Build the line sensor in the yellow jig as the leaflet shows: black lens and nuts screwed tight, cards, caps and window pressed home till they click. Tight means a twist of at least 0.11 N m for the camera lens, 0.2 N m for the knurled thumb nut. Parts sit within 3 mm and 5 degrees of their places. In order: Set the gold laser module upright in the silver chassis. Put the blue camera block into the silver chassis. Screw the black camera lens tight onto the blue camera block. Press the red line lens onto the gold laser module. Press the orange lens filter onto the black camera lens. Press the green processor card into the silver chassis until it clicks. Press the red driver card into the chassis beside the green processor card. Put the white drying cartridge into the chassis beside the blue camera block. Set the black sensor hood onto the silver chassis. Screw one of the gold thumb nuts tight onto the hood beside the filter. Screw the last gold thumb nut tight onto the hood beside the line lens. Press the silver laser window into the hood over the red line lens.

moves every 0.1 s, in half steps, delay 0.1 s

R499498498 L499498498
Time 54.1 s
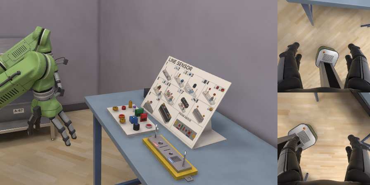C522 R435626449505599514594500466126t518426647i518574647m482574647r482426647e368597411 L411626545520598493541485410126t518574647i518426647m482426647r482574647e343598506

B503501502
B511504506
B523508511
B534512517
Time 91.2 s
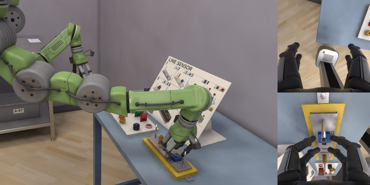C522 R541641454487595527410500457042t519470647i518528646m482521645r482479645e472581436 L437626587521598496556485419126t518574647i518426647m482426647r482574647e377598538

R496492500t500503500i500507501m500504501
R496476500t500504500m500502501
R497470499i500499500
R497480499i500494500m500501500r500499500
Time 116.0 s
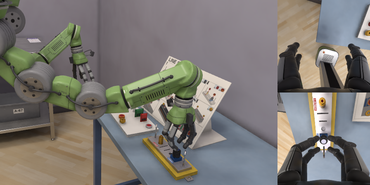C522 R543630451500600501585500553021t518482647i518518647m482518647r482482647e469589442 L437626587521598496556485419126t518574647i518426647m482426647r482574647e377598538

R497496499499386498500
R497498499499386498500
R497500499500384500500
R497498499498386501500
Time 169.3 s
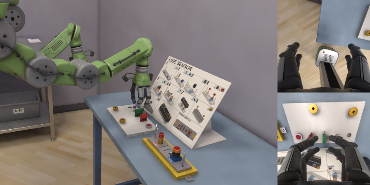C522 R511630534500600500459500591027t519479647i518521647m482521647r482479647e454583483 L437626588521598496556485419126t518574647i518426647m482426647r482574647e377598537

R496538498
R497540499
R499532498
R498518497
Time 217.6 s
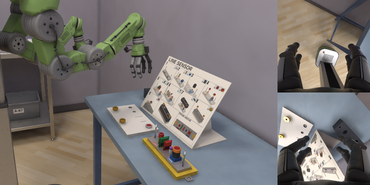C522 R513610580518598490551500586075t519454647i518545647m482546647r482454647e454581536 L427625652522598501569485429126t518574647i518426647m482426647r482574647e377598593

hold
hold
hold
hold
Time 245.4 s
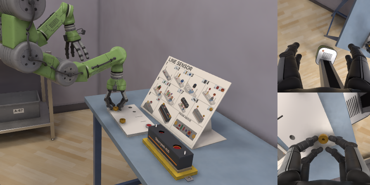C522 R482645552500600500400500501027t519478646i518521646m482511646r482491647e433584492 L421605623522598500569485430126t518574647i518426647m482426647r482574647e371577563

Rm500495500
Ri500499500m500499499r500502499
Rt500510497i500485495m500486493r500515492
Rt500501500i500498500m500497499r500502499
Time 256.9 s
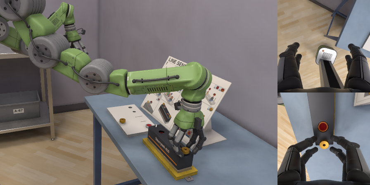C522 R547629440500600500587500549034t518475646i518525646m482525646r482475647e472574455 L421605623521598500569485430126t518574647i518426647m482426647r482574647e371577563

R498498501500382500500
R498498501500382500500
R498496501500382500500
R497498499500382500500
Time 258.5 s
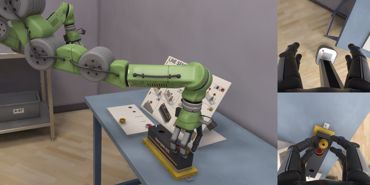C522 R547628440499600500440499420034t518475646i518525646m482525646r482475647e472564455 L421605623521598500569485430126t518574647i518426647m482426647r482574647e371577563

R498498501500382500500
R498500501502382499500
R496502500502408499500
R497500499499456498500
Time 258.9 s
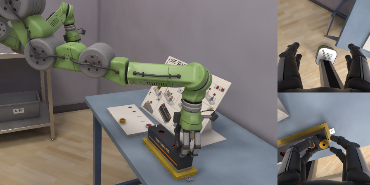C522 R547629440500600500522500402034t518475646i518525646m482525646r482475647e472560455 L421605623521598500569485430126t518574647i518426647m482426647r482574647e371577563

hold
R498498501500498500500
hold
hold
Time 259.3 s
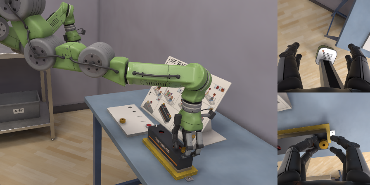C522 R547629440500600500533500406034t518475646i518525646m482525646r482475647e472560455 L421605623521598500569485430126t518574647i518426647m482426647r482574647e371577563

Rt501502500i500498500m500498500r500503500
Rt501504500i500496500m500496500r500505500
Rt500504500i500496500m500496500
Rt500504500i500496500m500496500r500505500
Rt500504500i500496500m500496500r500505500
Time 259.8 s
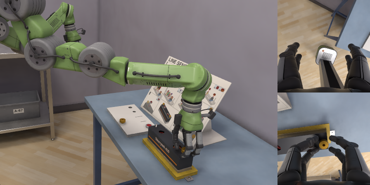C522 R547629440500600500533500406027t519479646i518522646m482521646r482479647e472560455 L421605623521598500569485430126t518574647i518426647m482426647r482574647e371577563

Rt500504500i500496500m500496500r500505500
Rt500504500i500496500m500496500r500505500
Rt500504500i500496500m500496500r500505500
Rt500504500i500496500m500496500r500505500
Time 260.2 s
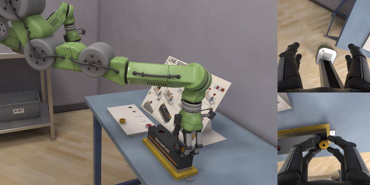C522 R547629440500600500533500406017t519485646i518517646m482517646r482485647e472560455 L421605623521598500569485430126t518574647i518426647m482426647r482574647e371577563

Rt500504500i500496500m500496500r500505500
Rt500504500i500496500m500496500r500505500
Rt500504500i500496500m500496500r500505500
Rt500504500i500495500m500496500r500505500
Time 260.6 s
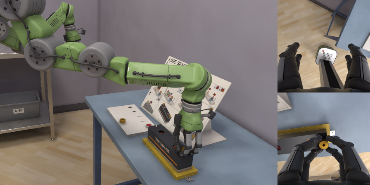C522 R547629440500600500533500406008t519489646i518513646m482512646r482491647e472560455 L421605623521598500569485430126t518574647i518426647m482426647r482574647e371577563

Rt500499500i500495500m500496500r500504500
R497498499500508500500i500495500m500496500r500503500
R497498499500546500500i500500499m500495500r500501499
R497498499500588500500t500501500i500498500m500499500r500503499
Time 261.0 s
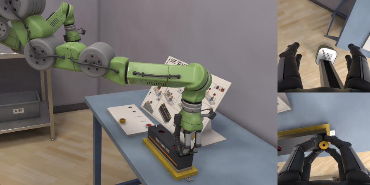C522 R548629440500600500519500402003t519489647i518508647m482508647r482494647e472561455 L421605623521598500569485430126t518574647i518426647m482426647r482574647e371577563

R496498500500606500500t500510496i500487494m500487494r500515493
R496498500500610500500t500519491i500475486m500476485r500527484
R497498502500610500500t500523487i500469479m500467478r500534477
R497496502499610498500r500533477
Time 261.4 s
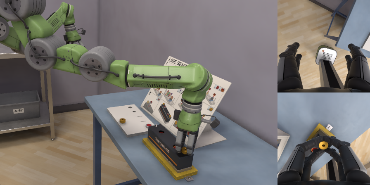C522 R548629440499600500451500413000t519493645i518504645m482506646r482496646e472563455 L422605623521598500569485430126t518574647i518426647m482426647r482574647e371577563

R496496500499610498500
R496496500500610500500
R498496501500612500500
R498496501500612500500
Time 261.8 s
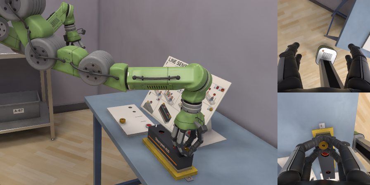C522 R547629440500600500403500478000t519494645i518503644m482506646r482497646e471567455 L421605623521598500569485430126t518574647i518426647m482426647r482574647e371577563

R496496500500610500500
R497496499500610500500
R497496499500610500500
R497496499500610500500
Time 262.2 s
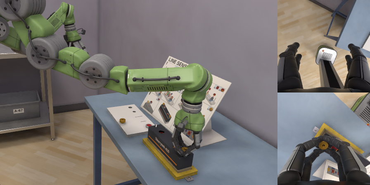C522 R548629440500600500418499557000t519494645i518503644m482507646r482497646e472570455 L421605623521598500569485430126t518574647i518426647m482426647r482574647e371577563

R497496499500610500500
R497496499500612500500
R496496500500610500500
R496496500500610500500
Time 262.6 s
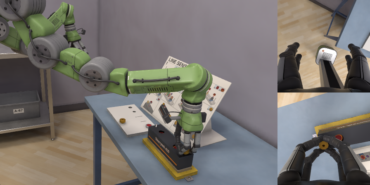C522 R548629440500600501486499599000t519494645i518503644m482507646r482497646e472572455 L421605623521598500569485430126t518574647i518426647m482426647r482574647e371577563

R496496500500610500500
R496496500500610500500
R496496500500612500500
R496496500500612500500
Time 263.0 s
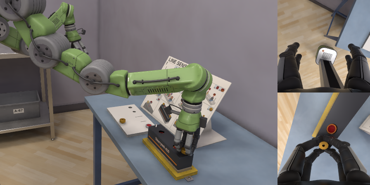C522 R548629440500600500563500578000t519494645i518503644m482507646r482497646e472574455 L421605623521598500569485430126t518574647i518426647m482426647r482574647e371577563

R496496500500610500500
R496496500500610500500
R496496500500612500500
R496496500500612500500
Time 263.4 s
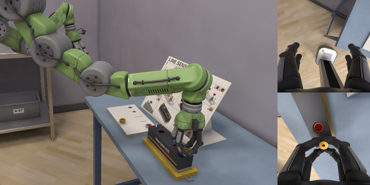C522 R548629440500600500600500506000t519494645i518503644m482507646r482497646e472575455 L421605623521598500569485430126t518574647i518426647m482426647r482574647e371577563

R496496500500610500500
R496496500499602498500
R496496500499564498500
R494496501500524500500
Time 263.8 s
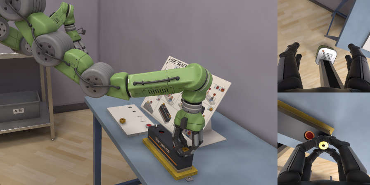C522 R548630440500600500576500435000t519494645i518503644m482507646r482497646e472577455 L421605623521598500569485430126t518574647i518426647m482426647r482574647e371577563

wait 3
Rt499518490i500474484m500471482r500529481
Rt499507495i500489493m500486491r500513491
Rt499494500i500507500m500504499r500493499
Rt500489502i500514502m500510501r500486501
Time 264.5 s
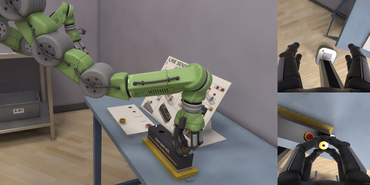C522 R548629440500600500573500432000t519493645i518504645m482507646r482497646e472577455 L421605623521598500569485430126t518574647i518426647m482426647r482574647e371577563

R496496500t500491502
Ri500512502r500490501
Ri500505501r500496500
Ri500501500
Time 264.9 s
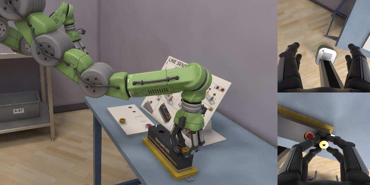C522 R547629440500600500573500432018t519483647i518517646m482516647r482484646e472577455 L421605623522598500569485430126t518574647i518426647m482426647r482574647e371577563

R498498501500474500500m500501500
R497494502500430500500
R495492503500398500500
R495494503500388500500
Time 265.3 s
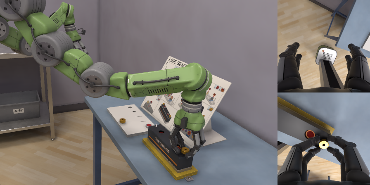C522 R547629440500600500587500451020t519483647i518518646m482517647r482483646e472576455 L421605623521598500569485430126t518574647i518426647m482426647r482574647e371577563

R497496502500386500500
R497498499500386500500
R497498499500386500500
R497500499500388500500
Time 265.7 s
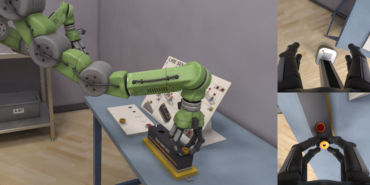C522 R547628440500600500594500533019t519483647i518518646m482517647r482482646e472575455 L421605623521598500569485430126t518574647i518426647m482426647r482574647e371577563

R498498501500388500500
R498496501500386500500
R497496502500388500500
R496498500500388500500
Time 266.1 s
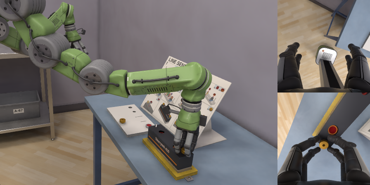C522 R547628440500600500537500593019t519483647i518518646m482517647r482482646e472574455 L421605623521598500569485430126t518574647i518426647m482426647r482574647e371577563

R497498499500386500500
R497498499500386500500
R498498501500386500500
R498498501499386498500
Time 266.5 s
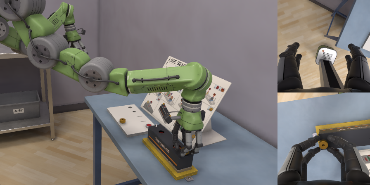C522 R547629440500600501455499589019t519483647i518518646m482517647r482482646e472572455 L421605623521598500569485430126t518574647i518426647m482426647r482574647e371577563

R498498501499386498500
R496498500500388500500
R496496500500388500500
R497498499500386500500
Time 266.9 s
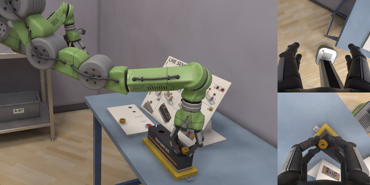C522 R547629440500600500403499525019t519483647i518518646m482517647r482482646e472570455 L421605623521598500569485430126t518574647i518426647m482426647r482574647e371577563

R498498501500386500500
R498498501500388500500
R497498502500388500500
R497498502499386498500
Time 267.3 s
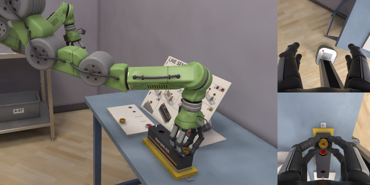C522 R547629440499600500417499444019t519483647i518518646m482517647r482482646e472567455 L421605623521598500569485430126t518574647i518426647m482426647r482574647e371577563

R497498499501386497500
R497496499500386500500
R497498499500386500500
R498502501500388500500
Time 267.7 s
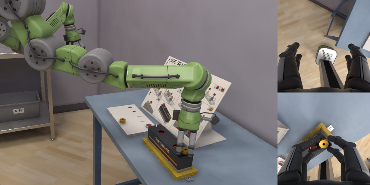C522 R547628440500600500488500401019t519483647i518518646m482517647r482482646e471565455 L421605623521598500569485430126t518574647i518426647m482426647r482574647e371577563

R497504499500414500500
R496502500500458500500
R497498499500488500500
hold
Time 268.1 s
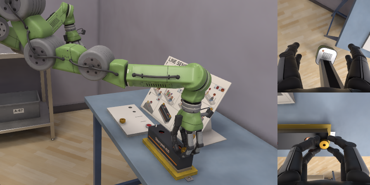C522 R547629440500600500546500411019t519483647i518518646m482517647r482482646e471563455 L421605623521598500569485430126t518574647i518426647m482426647r482574647e371577563

hold
R497498502
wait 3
Rt500505500i500495500m500495500r500504500
hold
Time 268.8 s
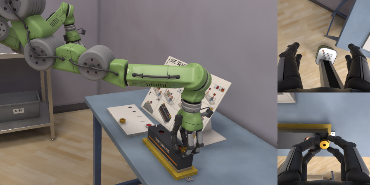C522 R547629440500600500547500412019t519483647i518518646m482517647r482482646e471563455 L421605623521598500569485430126t518574647i518426647m482426647r482574647e371577563

Rt500505500i500495500m500495500r500504500
Rt500505500i500495500m500494500r500504500
Rt500505500i500495500m500495500r500504500
Rt500505500i500495500m500494500r500504500
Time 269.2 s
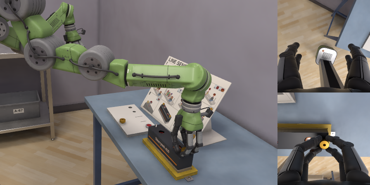C522 R547629440500600500547500412007t519489647i518512647m482512647r482487646e471563455 L421605623521598500569485430126t518574647i518426647m482426647r482574647e371577563

Rt500501500i500500499m500494500r500504501
Ri500501499r500504500
Rr500505500
Rt500506498i500494498m500493497r500506497
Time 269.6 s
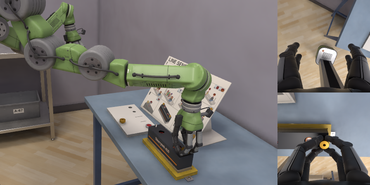C522 R547629440500600500547500412004t519492647i518511646m482506647r482491647e471563455 L421605623521598500569485430126t518574647i518426647m482426647r482574647e371577563

Rt500512494i500484493m500484491r500515492
Rt500518491i500476488m500475485r500523487
R496498500500524500500t500516490i500475486m500473483r500525485
R496496500500570500500t499517490i500473484m500471481r500527483e500502500
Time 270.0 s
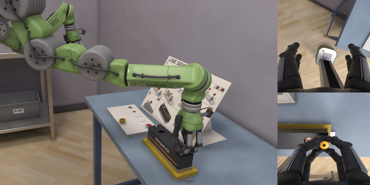C522 R547629440500600500547500412000t519497645i518508645m482504646r482494646e471563455 L421605623521598500569485430126t518574647i518426647m482426647r482574647e371577563

R496496500500602500500t499519489i500471482m500470480r500528482
R496496500499614498500t499517490i500471482m500469478r500529481
R494496501499616498500t499517489
R494496501500616500500m500468478
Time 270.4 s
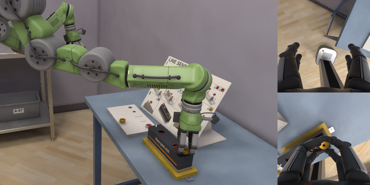C522 R548630440500600500484500401000t519499644i518505644m482503646r482496644e471564455 L422605623521598500569485430126t518574647i518426647m482426647r482574647e371577563

R494496501500614500500
R494498501500614500500t499518489i500471481
R495498503500616500500m500467477
R495498503500616500500t499519488
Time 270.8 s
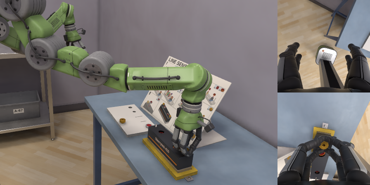C522 R547629440500600500415500447000t519498644i518505645m482504647r482496644e471568455 L422605622521598500569485430126t518574647i518426647m482426647r482574647e371577563

R494498501500614500500
R494496501500614500500m500466476
R496496500500616500500r500529481
R497498502500616500500
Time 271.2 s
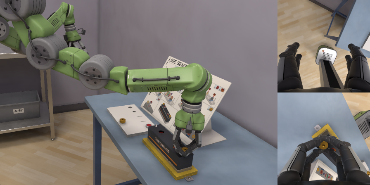C522 R547629440500600500404500529000t519497645i518505645m482503646r482496644e471570455 L421605623521598500569485430126t518574647i518426647m482426647r482574647e371577563

R496498500500616500500
R494496501500616500500
R496496500500614500500
R496498500500614500500
